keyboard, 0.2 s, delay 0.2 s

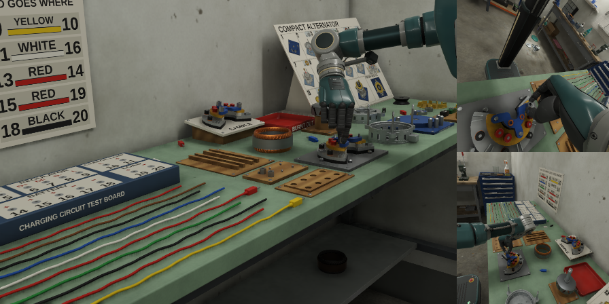R 254 310 1232, 0 100 0, 2 0 -100, 2, tips 15 33 125, 16 58 126, 7 43 74, -10 40 66, -22 39 59. Base. Camera 368, -1 27 96, 100 4 0

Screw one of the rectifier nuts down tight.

> d1 e4 x2 middle 0 0 -2 ring 0 0 -2 little 1 1 -1
